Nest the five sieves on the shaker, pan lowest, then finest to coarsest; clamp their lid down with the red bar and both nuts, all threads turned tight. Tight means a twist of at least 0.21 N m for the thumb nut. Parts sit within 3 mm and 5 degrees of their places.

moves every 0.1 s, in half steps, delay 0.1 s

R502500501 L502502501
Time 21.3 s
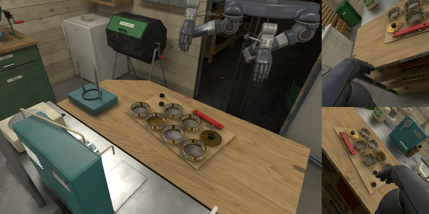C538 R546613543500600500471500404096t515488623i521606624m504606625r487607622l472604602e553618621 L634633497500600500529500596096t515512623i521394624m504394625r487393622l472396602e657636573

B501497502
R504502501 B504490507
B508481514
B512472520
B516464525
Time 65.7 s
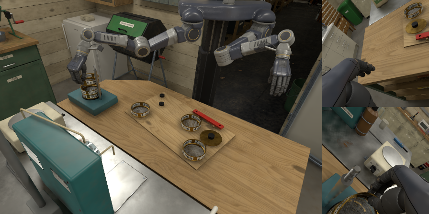C538 R401640483500600500455500411000t516540624i524551625m506551625r490543556l478542551e477613538 L642633465500600500528500596096t515512623i521394624m504394625r487393622l472396602e593617519

R499510497
R502514501
R503516503
R502516505
R503516503
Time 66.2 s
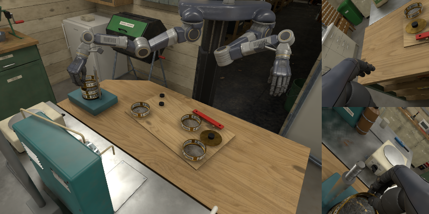C538 R401644482500600500455500411000t516540624i524551625m506551625r490543556l478542551e477614538 L642633465500600500528500596096t515512623i521394624m504394625r487393622l472396602e593617519

R503516503
R502512505t500534481
R504508508
R504506506
R504506501
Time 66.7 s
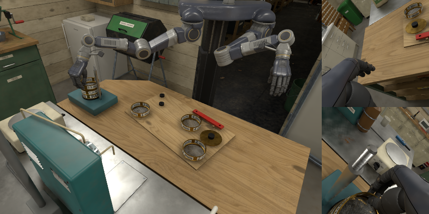C538 R401648483500600500455500411000t515540624i524552625m506551625r490543556l478542551e478617538 L642633465500600500528500596096t515512623i521394624m504394625r487393622l472396602e593617519

R503506499
R501506498
hold
hold
R504500501
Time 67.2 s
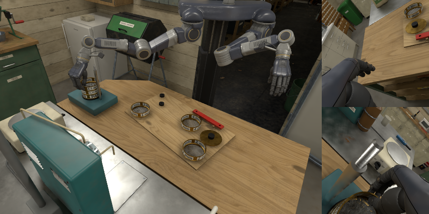C538 R401649483500600500455500411000t515540624i524552625m506551625r490543556l478542551e478617538 L642633465500600500528500596096t515512623i521394624m504394625r487393622l472396602e593617519

hold
Rt499526487i496488494m499487492
Rt499509497i499496499m500495498
Rt500499500i500501500m500501500
Rt500498500i501502500m501502500
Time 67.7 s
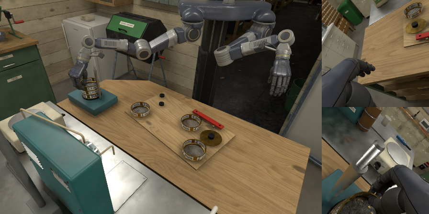C538 R401649483500600500455500411000t516538624i524553625m506552626r490543556l478542551e478617538 L642633465500600500528500596096t515512623i521394624m504394625r487393622l472396602e593617519

Rt500497500i500503500m500503500
Rt500497500i500504500m500504500
Rt500488500i500512500m500515500r500498503l500498504
Rt500490500r500499503l500499503
Ri500509500m500510500r500498506l501498506
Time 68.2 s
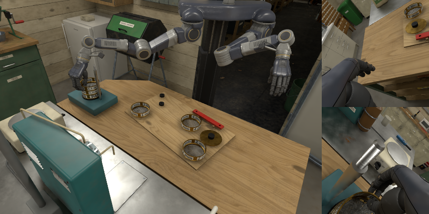C538 R401649483500600500455500411020t515529624i524563625m506564625r490542558l478540553e478617538 L642633465500600500528500596096t515512623i521394624m504394625r487393622l472396602e593617519

Rr500499503l501499503
Rr500500502l500500502
Rr500498503l500500502
R501496503
R501482503r500499503
R502464501r500500502l501500502
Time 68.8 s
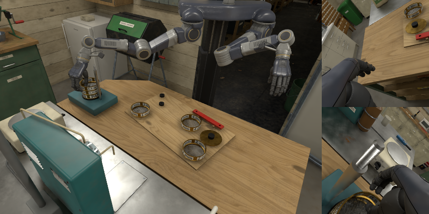C538 R401648483500600500455500411026t515526624i524567625m506567626r490540564l478539558e478616538 L642633465500600500528500596096t515512623i521394624m504394625r487393622l472396602e593617519

R503454497
R505454491
R511460470500498500500
R518470445
R531484426500498500500e505486468
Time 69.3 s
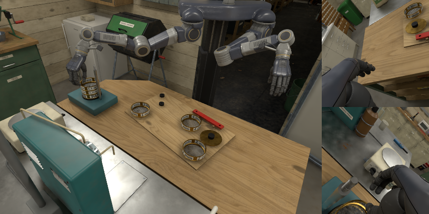C538 R402637477500600500456500410026t515526624i524567625m506567626r490540566l479539559e477609533 L642633465500600500528500596096t515512623i521394624m504394625r487393622l472396602e593617519

R547498421500498500500e510510472
R570506436e515548486
R588510457
R599514474500502500500
R603520486
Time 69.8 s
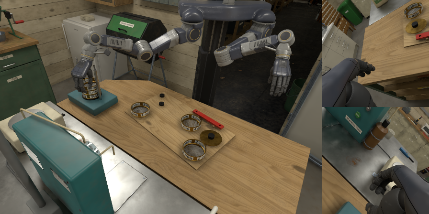C538 R420638460499600500456500410026t515526624i524567625m506567626r490540566l479539559e482622531 L642633465500600500528500596096t515512623i521394624m504394625r487393622l472396602e593617519

R603526492498502499500
R601532496
R603534499501502498500e536560517
R601536498
R598538499
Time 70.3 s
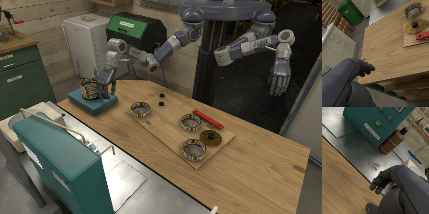C538 R448646458499600500454500411026t515526624i524567625m506567626r490540566l479539559e492641535 L642633465500600500528500596096t515512623i521394624m504394625r487393622l472396602e593617519

R598542499
R587548499
R573554498500502500500
R545552499
R519544500
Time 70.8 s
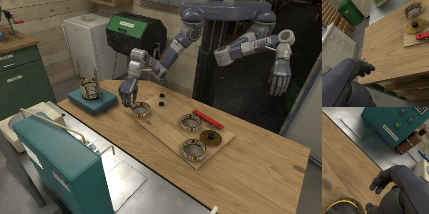C538 R472660457499600500453499412026t515526624i524567625m506567626r490540566l479539559e506654539 L642633465500600500528500596096t515512623i521394624m504394625r487393622l472396602e593617519

R506526502
hold
hold
hold
R499518502e501502509
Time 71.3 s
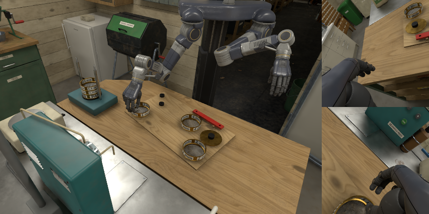C538 R472663457499600500453500412026t515526624i524567625m506567626r490540566l479539559e508656540 L642633465500600500528500596096t515512623i521394624m504394625r487393622l472396602e593617519

R499536504501500498500
R499542504
R502536501
R502522501
R501508503
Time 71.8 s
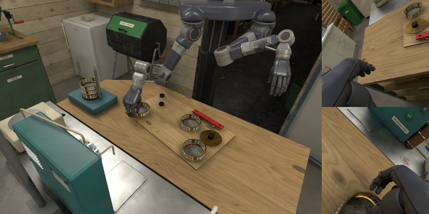C538 R472672457500600500453501412026t515526624i524567625m506567626r490540566l479539559e511658542 L642633465500600500528500596096t515512623i521394624m504394625r487393622l472396602e593617519

hold
hold
Rt500503500i500497500m500495499
Rt500504500i500496500m500495499
Rm500495500
Rt499504500i500496500m500496500
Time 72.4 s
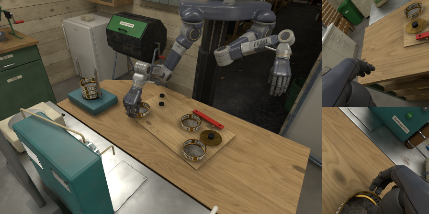C538 R472672457500600500453500412019t516529624i524564625m506563625r490540566l479539559e511658542 L642633465500600500528500596096t515512623i521394624m504394625r487393622l472396602e593617519

Ri500496500m500496500
Rt500503500i500496500m500495500
Rt500504500i500496500m500496500
Ri500496500m500496500
Rt500504500i500496500m500495500
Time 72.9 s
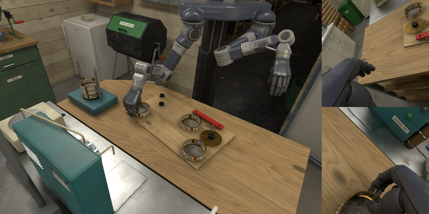C538 R472672457500600500453500412009t515534624i524558625m506557625r490540566l479539559e511658542 L642633465500600500528500596096t515512623i521394624m504394625r487393622l472396602e593617519

Rt500504500i500496500
Rt500504500i500496500m500495500
Rt500504500i500495500m500501500
Rt500504500
R501500503t501512496i498495498m500494497r500501499l500500499
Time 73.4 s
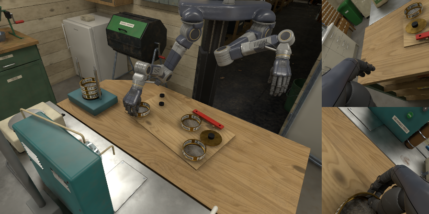C538 R472672457500600500453500412000t515538625i524553626m506553625r490540566l479539559e511658542 L642633465500600500528500596096t515512623i521394624m504394625r487393622l472396602e593617519

R501498503t503525488i496489494m499486493r500500497l500500497
R501494503t505534480i495483491m498482490
R502486501t505533481r500500497
R502474501t505533482i496483492r500500497l501501498
R501466503m498483490l501501498
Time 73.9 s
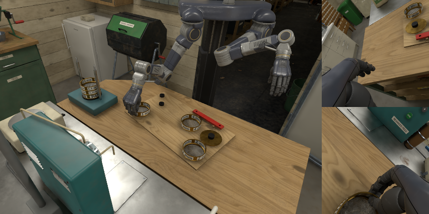C538 R472670457500600500453500412000t515541623i522552625m507551625r490540562l478539556e510657542 L642633465500600500528500596096t515512623i521394624m504394625r487393622l472396602e593617519

R501462503r500500497l501501498
R502464501i494485492r500501497l500500498
R501478503t505534481i493487493l500500498
R501494503
Ri498482491m499484491r500501498l500501498
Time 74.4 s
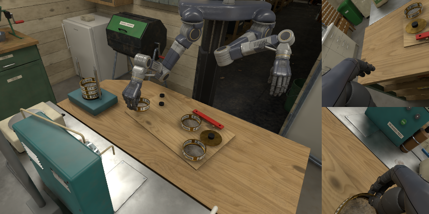C538 R472662457500600500453500412000t515541623i518553625m505550624r490541558l478540553e507655540 L642633465500600500528500596096t515512623i521394624m504394625r487393622l472396602e593617519

hold
R498498506
R486490521t502533482m498485491r500501499
R469480538i496483492
R454472556
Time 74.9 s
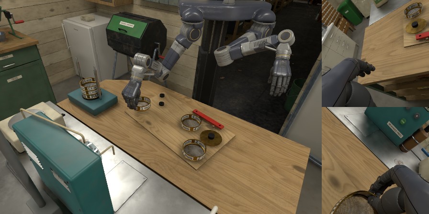C538 R468660461500600500453500412000t516541624i523552625m507550625r490542557l478541551e505655541 L642633465500600500528500596096t515512623i521394624m504394625r487393622l472396602e593617519

R443464571e475486529
R438460578500498500500e470482532
R436460579e470480530
R434460578
R434460576
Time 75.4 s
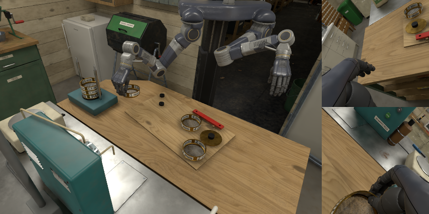C538 R453651479500600500454500411000t516541624i522552625m506550625r490542556l478541551e498650549 L642633465500600500528500596096t515512623i521394624m504394625r487393622l472396602e593617519

R433460574
R430460571500498500500
R423460562500496500500
R416458551501494503500
R411460528501494503500
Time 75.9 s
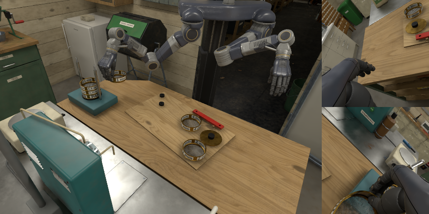C538 R432639498500600500456500410000t516541624i522552625m506550625r490542556l478541551e487637553 L642633465500600500528500596096t515512623i521394624m504394625r487393622l472396602e593617519

R409464504500494500500t501533482m498485490r499501499e452418491
R413472475500494500500e456412476
R417480453
R427494442501504503500
R440506442501510503500
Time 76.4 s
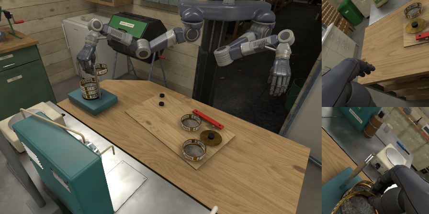C538 R407632493501600500460500408000t516541624i522552625m506550625r489543556l478541551e476613545 L641633465500600500528500596096t515512623i521394624m504394625r487393622l472396602e593617519

R458518457499508502500
R477524475499506502500
R491518488
hold
hold
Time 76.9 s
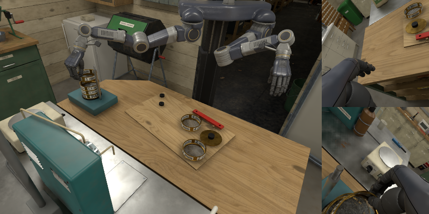C538 R399636485500600500455500411000t516541624i522552625m506550625r489543556l478541551e476606538 L642633465500600500528500596096t515512623i521394624m504394625r487393622l472396602e593617519

Rt500533482i497484492
hold
Ri497485493m498484490
Ri495491496
R504498501
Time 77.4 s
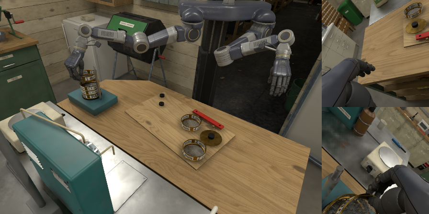C538 R399636484500600500455500411000t515540624i527550624m506551625r489543556l478541551e476607538 L642633465500600500528500596096t515512623i521394624m504394625r487393622l472396602e593617519

hold
Ri495489495
Rt502533482i495488494
hold
R504500501
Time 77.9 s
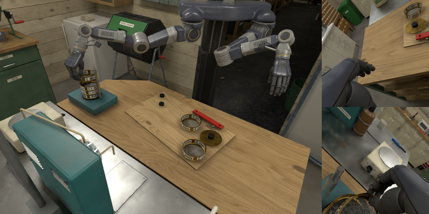C538 R399636484500600500455500411000t514541624i524551625m506551625r489543556l478541551e476607538 L642633465500600500528500596096t515512623i521394624m504394625r487393622l472396602e593617519

R507500498i496486493
R510500495
R510500495
R510502495i498483492
R510502495
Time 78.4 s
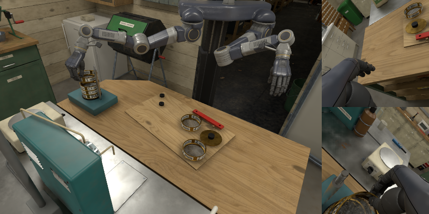C538 R400636483500600500455500411000t514541624i520552625m506550625r489543556l478541551e476609538 L642633465500600500528500596096t515512623i521394624m504394625r487393622l472396602e593617519

R508506496
R506510500i496490495
R504516501i495493497m498483489
R503518503
R503514503i495490495
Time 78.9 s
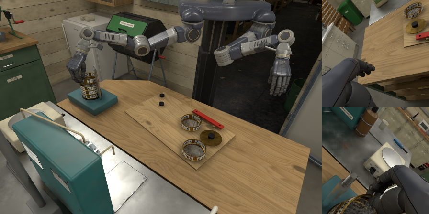C538 R402639482500600500455500411000t515540624i525551625m506551625r489543556l478541551e477612538 L642633465500600500528500596096t515512623i521394624m504394625r487393622l472396602e593617519

R504508508i496487494
R504506508i496485493
R502506505
R502506501
R503506499i501481490
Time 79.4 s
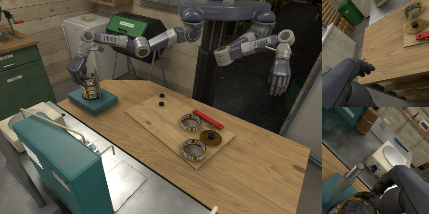C538 R402642483500600500455500411000t514541623i517552625m506550624r489543556l478541551e477614539 L642633465500600500528500596096t515512623i521394624m504394625r487393622l472396602e593617519

R503504499
hold
Ri499485493
hold
hold
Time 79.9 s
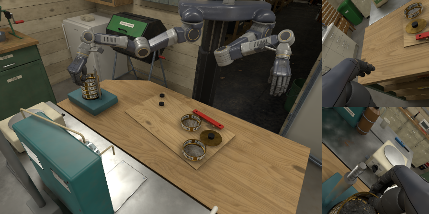C538 R402643482500600500455500411000t514540624i519552625m506550624r489543556l478541551e477614538 L642633465500600500528500596096t515512623i521394624m504394625r487393622l472396602e593617519

R504500501t500519492i502489495m499491495
Rt501502500i502497499m500499500
Rt501499500i502501500m500501500
Rt500498500i500503500m501503500
Rt500497500i500504500m500504500
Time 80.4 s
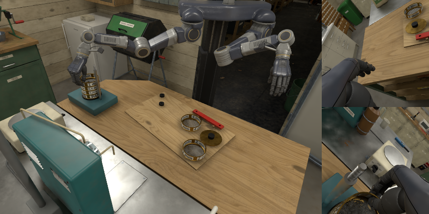C538 R402643482500600500455500411000t515538624i520553625m506552625r489543556l478541551e477614538 L642633465500600500528500596096t515512623i521394624m504394625r487393622l472396602e593617519

Rt500493500i500507500m500509500r500499502l500500502
Rt500488500i501512500m500514500r500498504
Rt500491500i502510500r500499503l501498505
Ri503507500r500499506l500499503
Rl501497504
